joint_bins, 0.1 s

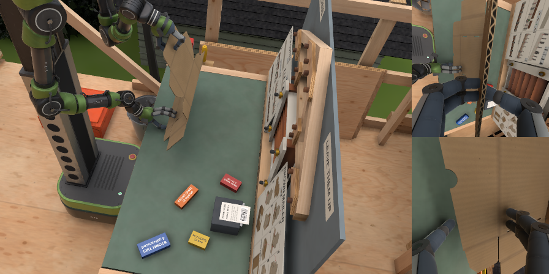R joints -43 -18 86 -42 -43 68, 453 -69 84, 99 0 -15, 15 0 99, 90, tips 0 -54 145, 12 53 147, -12 53 147. L joints -46 8 139 -40 -92 -157, 453 1 445, 41 0 -91, 91 0 41, 0, tips 0 8 129, 12 -7 129, -12 -7 129. Torso joints 835. Base. Camera 703 -1162 1472, -5 60 -80, 98 16 6

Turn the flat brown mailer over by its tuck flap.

129 128 128 128 128 127 182 128 128 128 128 128 128 128 128 128 128 125 127 128 131 131 0 128 128 128 128 128 128 128 128 128 128 128 128 128
